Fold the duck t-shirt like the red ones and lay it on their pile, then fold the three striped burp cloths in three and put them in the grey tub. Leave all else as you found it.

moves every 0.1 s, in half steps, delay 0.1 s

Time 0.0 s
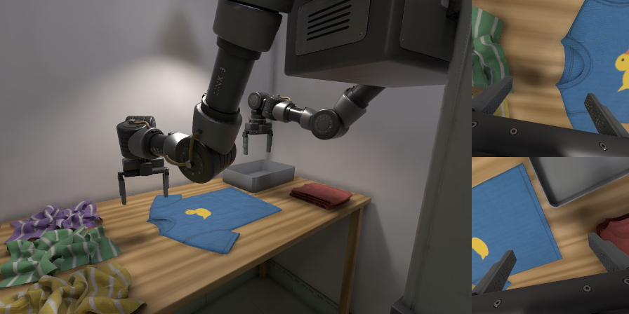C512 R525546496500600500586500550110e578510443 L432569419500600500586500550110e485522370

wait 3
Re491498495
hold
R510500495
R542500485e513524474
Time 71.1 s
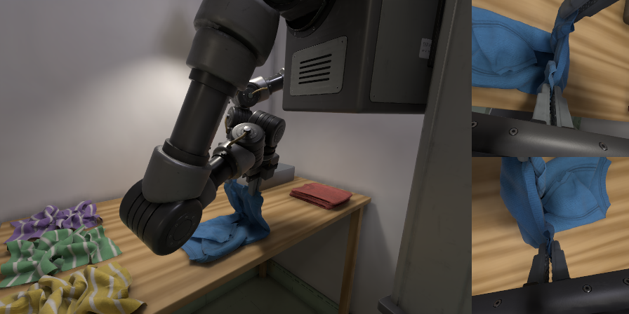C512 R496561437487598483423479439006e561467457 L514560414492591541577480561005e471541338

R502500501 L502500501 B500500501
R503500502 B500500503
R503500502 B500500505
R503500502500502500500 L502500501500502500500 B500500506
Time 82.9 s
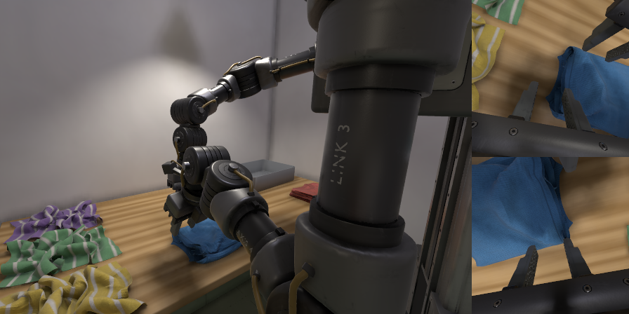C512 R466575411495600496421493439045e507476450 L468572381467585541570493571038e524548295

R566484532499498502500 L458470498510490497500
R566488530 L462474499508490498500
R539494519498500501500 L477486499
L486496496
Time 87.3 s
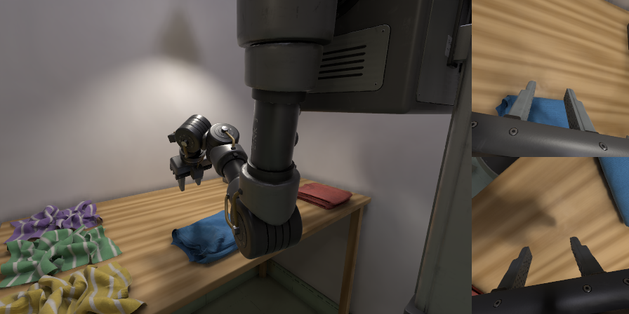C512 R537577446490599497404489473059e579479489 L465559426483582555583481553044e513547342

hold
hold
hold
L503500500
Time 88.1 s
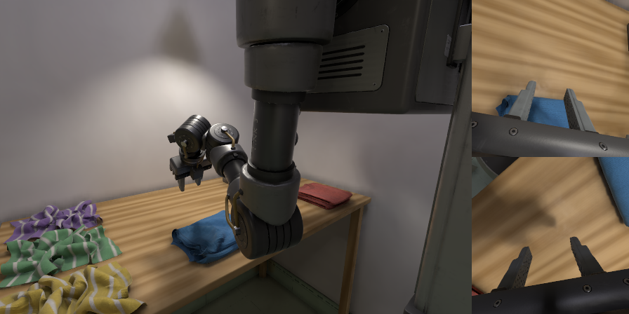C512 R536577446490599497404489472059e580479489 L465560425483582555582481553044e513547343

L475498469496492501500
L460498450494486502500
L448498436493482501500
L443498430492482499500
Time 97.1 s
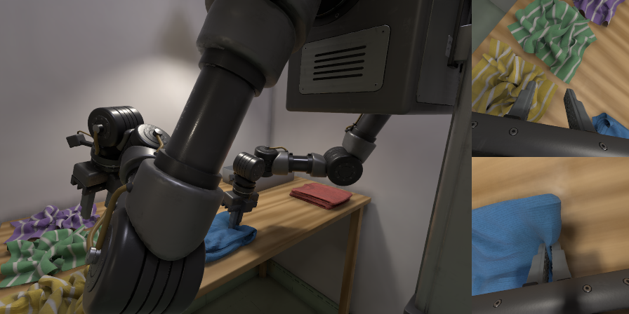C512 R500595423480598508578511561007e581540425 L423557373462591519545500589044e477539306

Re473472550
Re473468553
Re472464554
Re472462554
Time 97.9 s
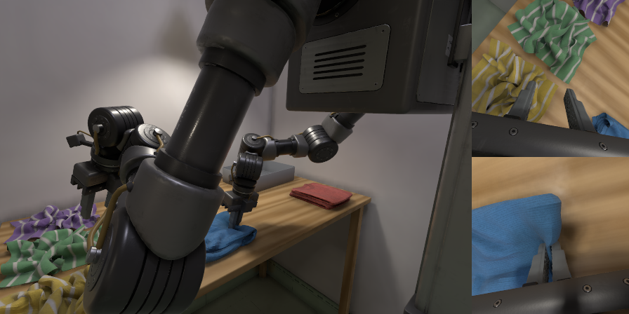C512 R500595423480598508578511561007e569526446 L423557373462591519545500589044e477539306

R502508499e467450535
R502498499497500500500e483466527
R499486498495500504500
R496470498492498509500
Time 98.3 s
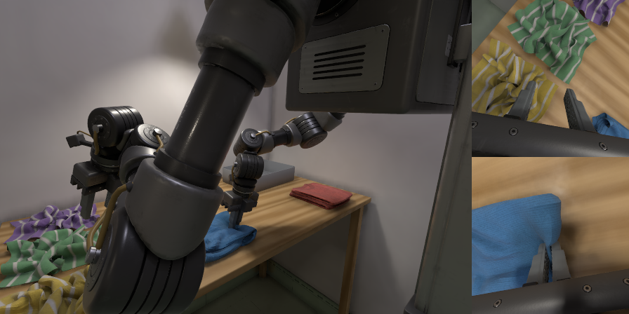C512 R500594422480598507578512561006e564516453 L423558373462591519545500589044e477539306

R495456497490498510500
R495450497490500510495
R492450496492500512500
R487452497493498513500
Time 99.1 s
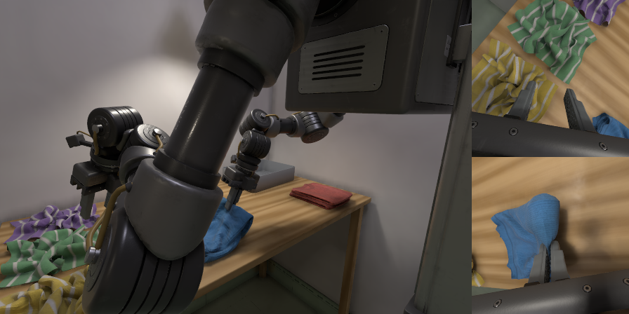C512 R496575421465593496573530562004e569513462 L423558373462591519545500589044e477539306

R476454496497496513500e497484513
R479464496498496510500
R483474498498496507500
R492486499498498504500
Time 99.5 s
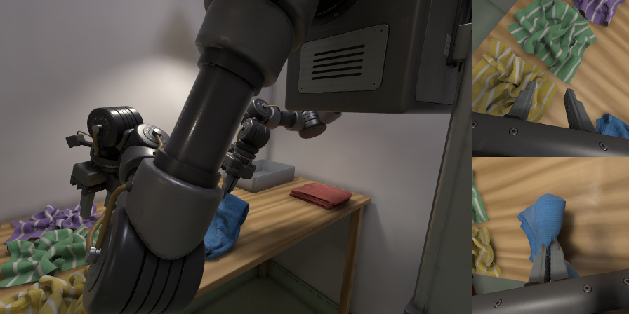C512 R491566421458590493568537563004e568509465 L423558373462591519545500589044e477539306

hold
hold
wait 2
R500498500 L500498500
R500486500e501488502 L500486500e497488500
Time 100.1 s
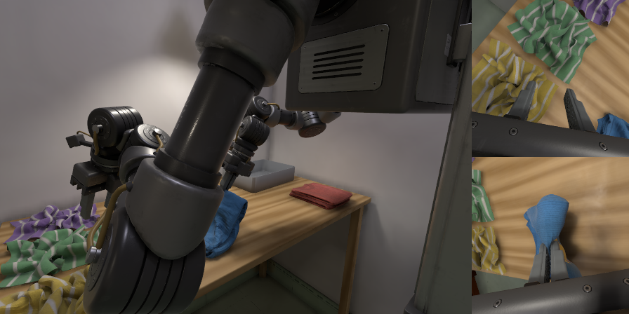C512 R490564421456589492567539564004e568509465 L423558373462591519545500589044e477539306

R500470500e501470502 L500470500e500470500
R500456500e501456502 L500456500e500458500
R502450499e498452501 L502450499e496454498
R502450499e498456501 L502450499e493454498
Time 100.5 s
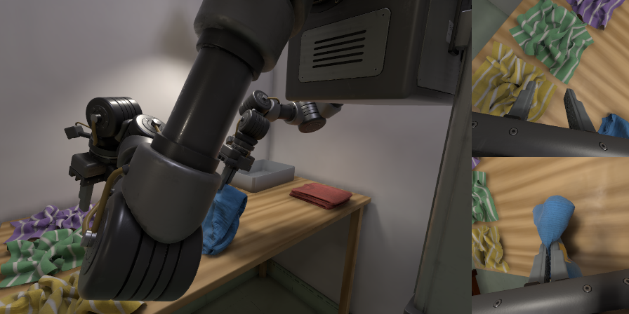C512 R489558421456589492567539564004e567503465 L422552373462591519545500589044e476534306

R500458500e501460502 L500458500e500458500
R500472500e504468499 L498472501e510466502
Le510484502
hold
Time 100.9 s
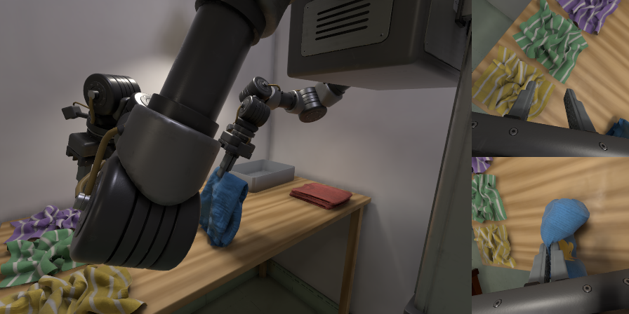C512 R490550421456590492567538564004e567494465 L422543373462591519545500589044e476525306

hold
L500498500
hold
R500498500
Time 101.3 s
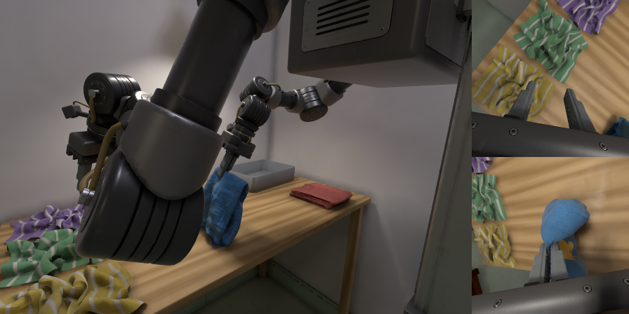C512 R490550421456589492567539564004e568494465 L423543373462591519545500589044e477524306

hold
hold
hold
hold
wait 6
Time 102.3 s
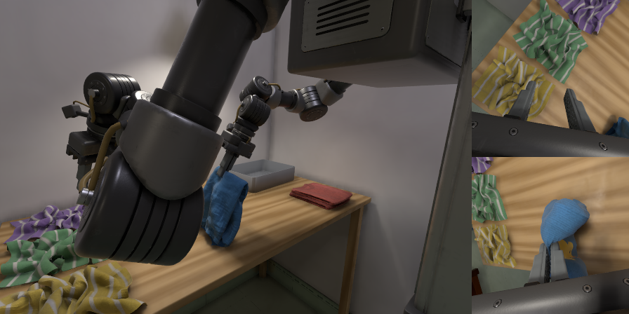C512 R490550421456589492567539564004e568494465 L423543373462591519545500589044e477524306

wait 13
R500498500
R501490502503496500500
R500482503507490499500
R498472504509484498500e474460513
R499466506512480496500e465440521
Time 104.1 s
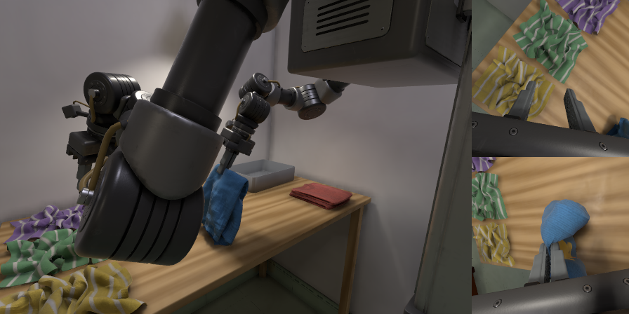C512 R490547421457590493564536568004e566492466 L423543373462591519545500589044e477524306

R498466507515478496500e465432521
R499472508515476496500e467432516
R499478508513476497500e474436516
R502484509512476496500e478446510
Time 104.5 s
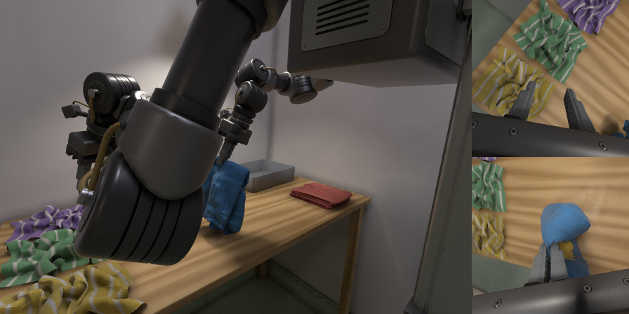C512 R489541423460592495552527581004e559479470 L422543373462591519545500589044e477524306

R502486509512476496500e482456507
R500488510512476496500e484458505
R500488510513476497500e483452504
R500490510513476497500e485458504
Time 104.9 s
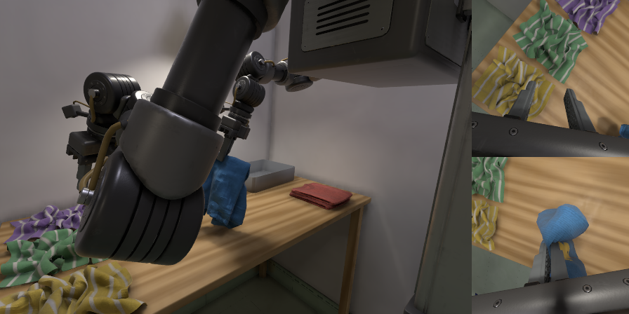C512 R489538425463593497539519590004e555468472 L423543373462591519545500589044e477524306

R502490512512476496500
R503490513512476496500
R503492513512476496500
R503492513513476497500e490468500
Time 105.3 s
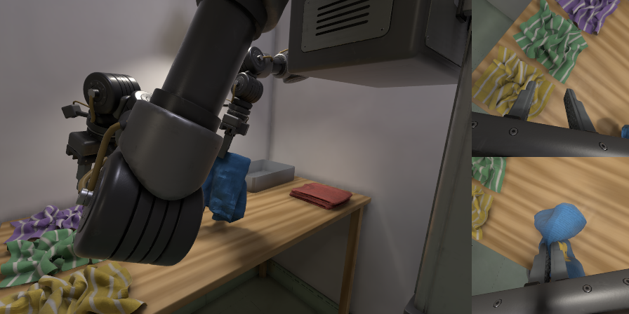C512 R490536427467594499521508597004e553461472 L423543373462591519545500589044e476524306

R503492513513476497500e487456500
R503494513512478496500e490462500
R503494513512478496500
R504494515512476496500
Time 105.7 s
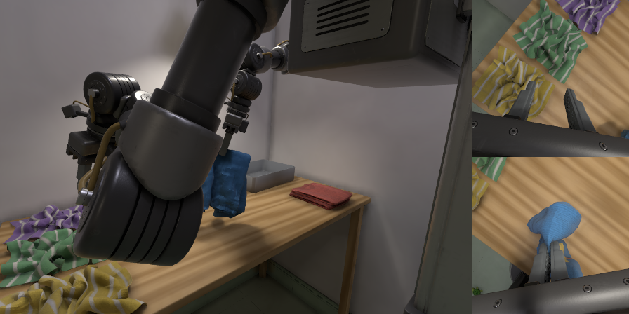C512 R490535430469595502504499600004e551454472 L423543373462591519545500589044e476524306

R505496516513476497500
R505498516513476497500
R505498516513476497500
R504496515512478496500
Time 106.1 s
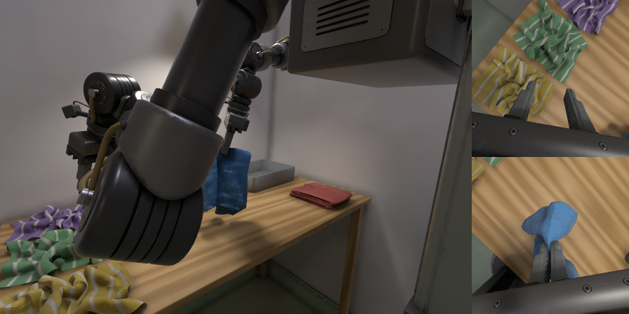C512 R491534434471595506486489598004e550451472 L423543373462591519545500589044e476524306

R503498513510482497500
R503498510506486498500
R502500506504492499500
R501500502
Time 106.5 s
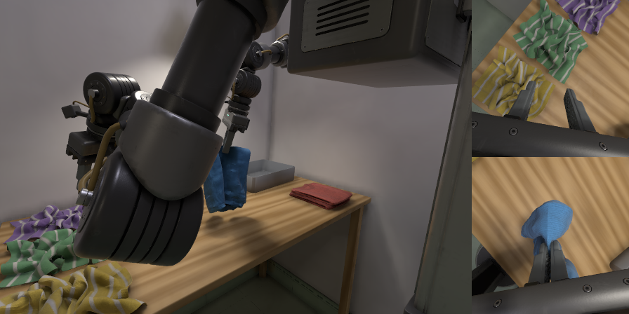C512 R492533436472596508473484595004e550449473 L422543373462591519545500589044e476524306

hold
hold
B500500498
B500500491
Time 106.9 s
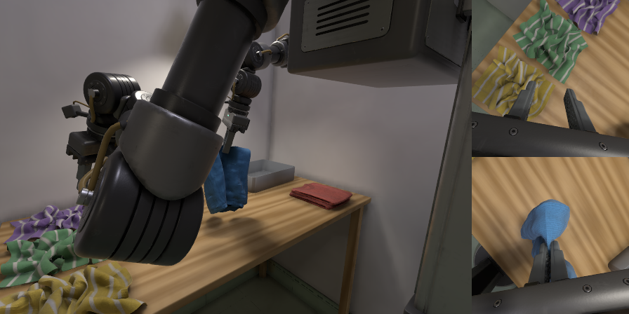C512 R492534436472596509473483595004e550448472 L423543373462591519545500589044e476524306

B500500478
L503500503 B500500463
R504500505 B500500450
B500500440
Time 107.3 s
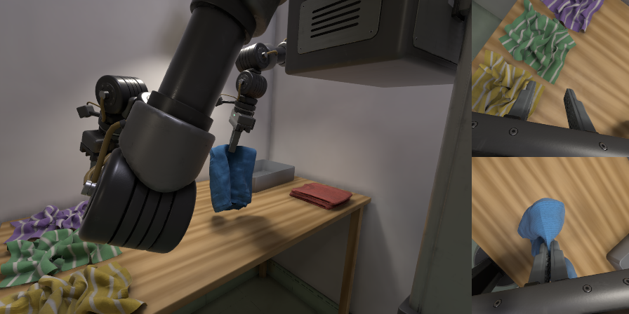C512 R499534442473596511481483597004e557448474 L425543385464591522552500585044e474524312

R504498501 L503498503 B500500434
R503498500 L501498501 B500500429
B500500427
B500500427
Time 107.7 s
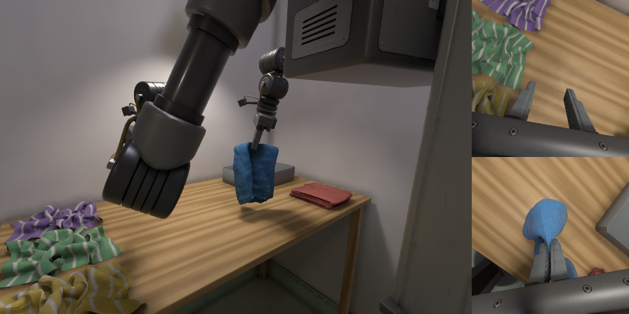C512 R520534456476596516501483599004e582448475 L435543415469591529568500573044e468524333

B500500429
B500500436
R501500498500502500500 B500500446
B500500457
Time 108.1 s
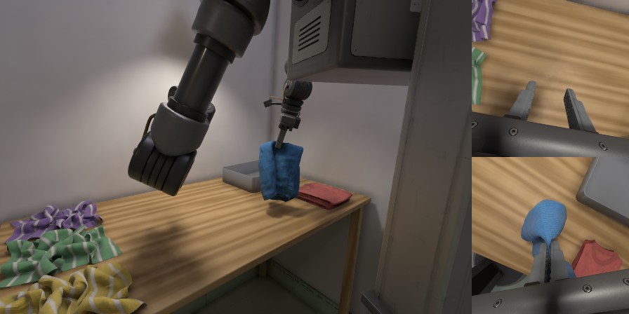C512 R543534466479596521521483596004e608448471 L452543443476591534582500557044e467524356

R496498499500500500500 B500500469
R496498499 L497500497 B500500483
hold
R496500499 L497500497
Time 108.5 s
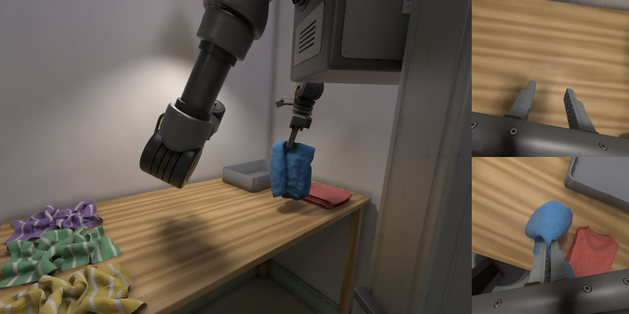C512 R552533468481596523529483594004e620448467 L459543452478591536586500551044e468524367

hold
hold
hold
hold
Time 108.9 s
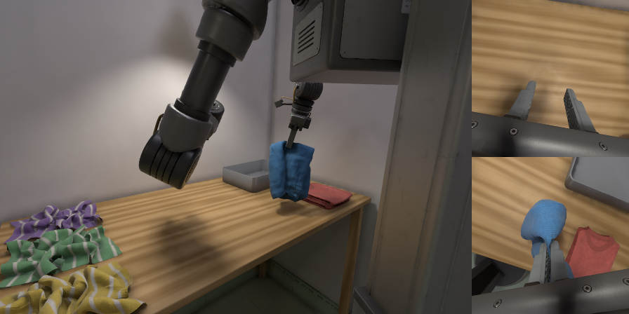C512 R551534467481596523529483594004e620449467 L459543452479591536586500551044e468524367

hold
R503498509503496499500
R506498519505490497500
R513498532508486496500
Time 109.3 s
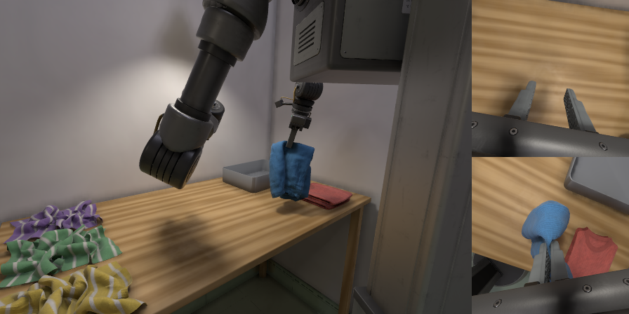C512 R551533469481595523526482595004e620448467 L459543452478591536586500551044e468524367

R517496539510482495500
R519496544511478493500
R520496542513478494500
R520498542513480494500
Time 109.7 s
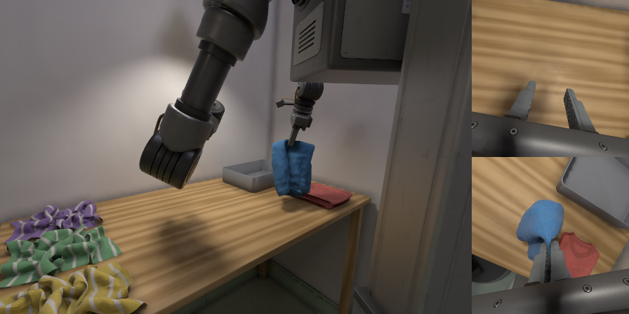C512 R555533477482595527512475596004e623446468 L459543452478591536586500551044e468524367

R520498540513480494500
R522498541511478493500
R524496542511478493500
R524496542510478495500
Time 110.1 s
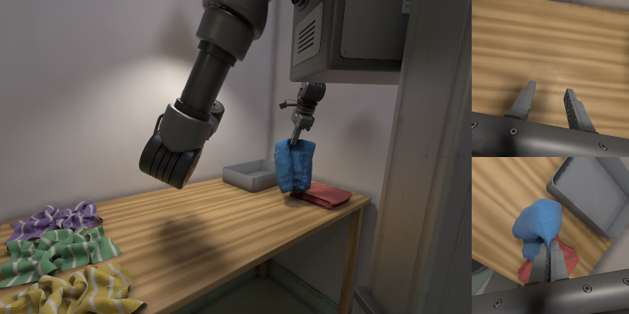C512 R559533486482593532495466594004e628445468 L459543452479591536586500551044e468524367

R525498540512480496500e527488502
R527500538512480496500e527484502
R527498538512478496500e530492499
R527498538513478498500e542498501
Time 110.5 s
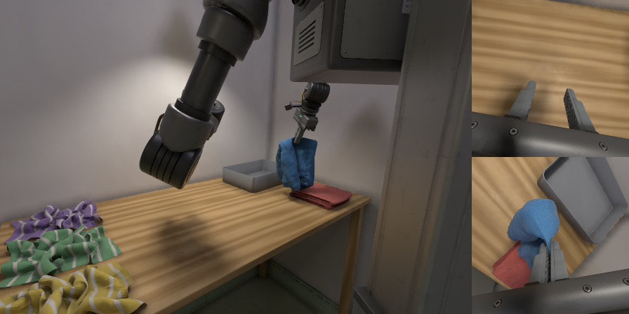C512 R564532494480591536481460590004e633442469 L459543452478591536586500551044e468524367

R527498538515480501500
R530500537515480501500
R532498538514480502500
R532498538516480503500
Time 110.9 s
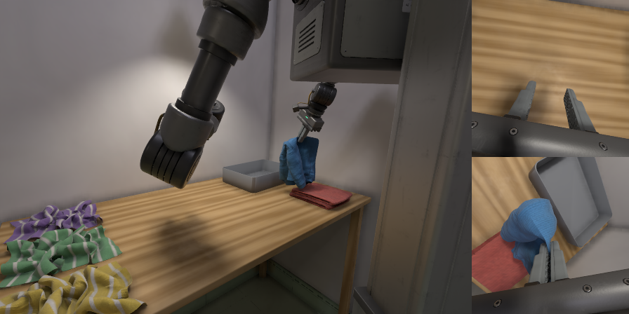C512 R570532502475587542467452581004e642442469 L459543452478591536586500551044e469524366

R532498536516480503500
R534500537514480502500
R534500537514480502500
R529500528512484502500
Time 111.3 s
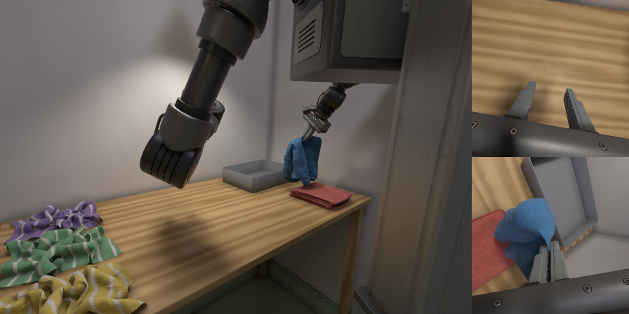C512 R578532511466582547456442569004e654443468 L459543452479591536586500551044e468524366

R523500520510488501500
R511500510
R503498503502498501500
R498498499
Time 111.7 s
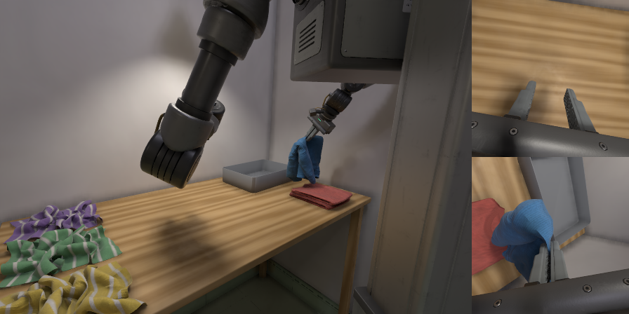C512 R582532515462579549452438562004e660444466 L459543452478591536586500551044e468524366

hold
hold
R501500498
hold
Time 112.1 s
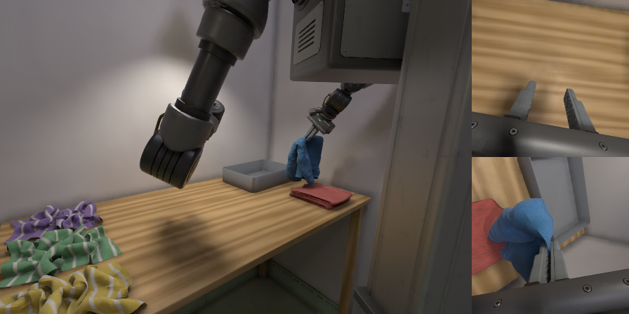C512 R582532515462578549452438562004e661444466 L459543452478591536586500551044e468524366

R501500498
hold
hold
hold
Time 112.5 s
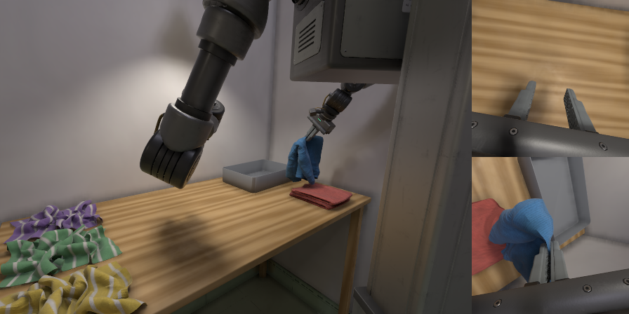C512 R582532515462579549452438562004e661445466 L459543452478591536586500551044e468524366

hold
hold
hold
hold
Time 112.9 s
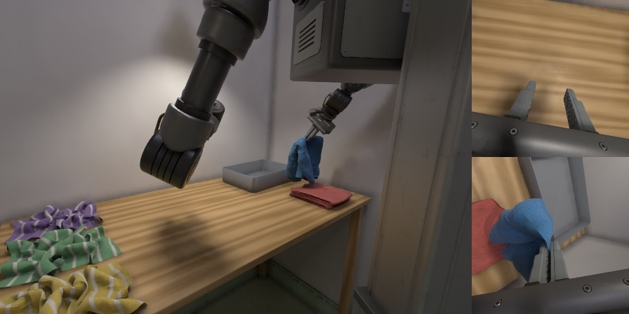C512 R582532515462579549452438562004e661445466 L459543452478591536586500551044e468524366

hold
hold
hold
hold
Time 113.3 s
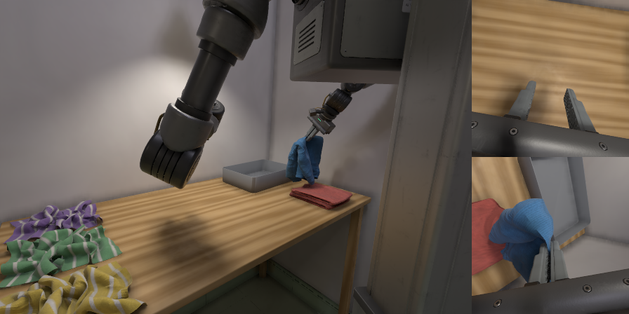C512 R582532515462579549452438562004e661445466 L459543452478591536586500551044e468524366

hold
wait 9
R499500497
Re515528494
Re523554489
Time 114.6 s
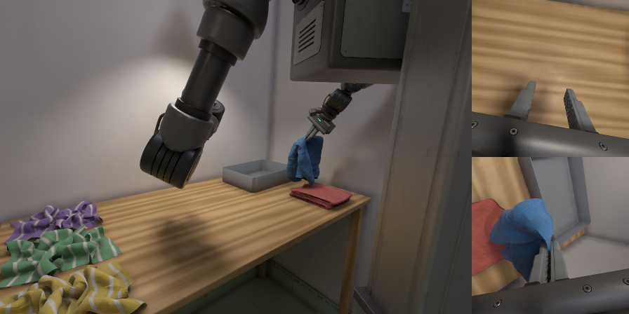C512 R582532515462579549451438562004e661445466 L459543452478591536586500551044e468524366

Re524564485
Re521568482
Re517568480
Re511564480
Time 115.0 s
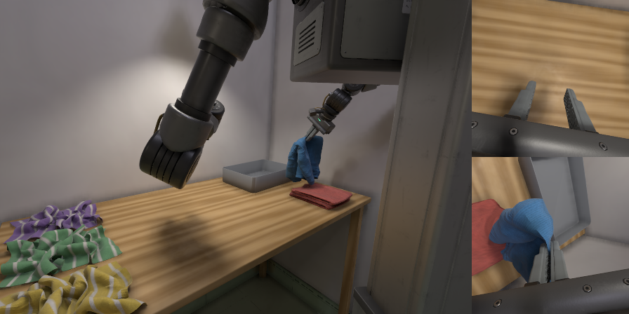C512 R582532515462579548451438562004e665457463 L459543452478591536586500551044e468524367

Re505564478
Re499566477
Re495566475
R500500500e491564476
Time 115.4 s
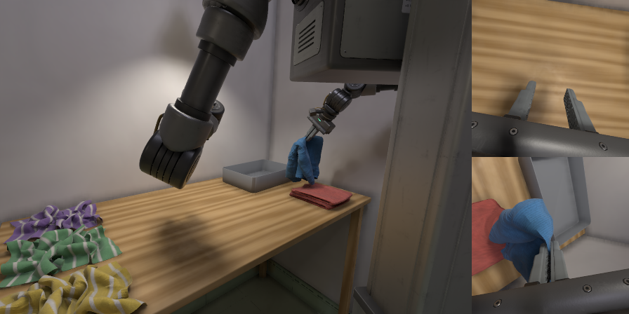C512 R582532515462579548451438562004e667471459 L459543452478591536586500551044e468524367

Re485564474
Re479562474
Re475558473
Re465572465
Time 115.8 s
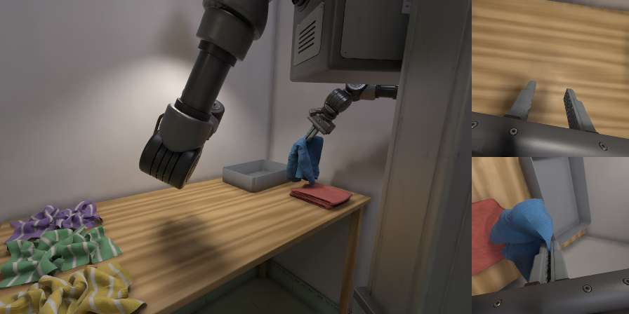C512 R582532515462579548451438562004e665483454 L459543452478591536586500551044e468524367

Re451596452
R500498500e431620440
Re434598445
Re447560462
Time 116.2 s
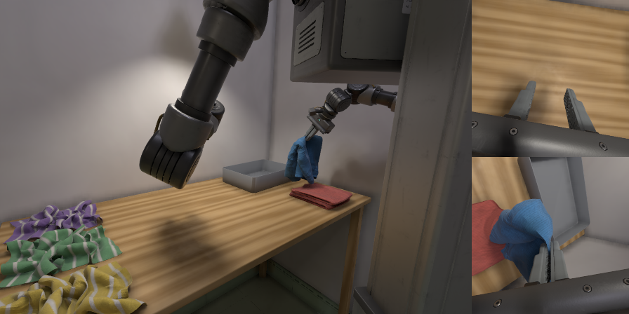C512 R582532515461579548452438562004e658495448 L459543452478591536586500551044e468524366

Re437556462
Re434550464
Re440536470
Re421540464
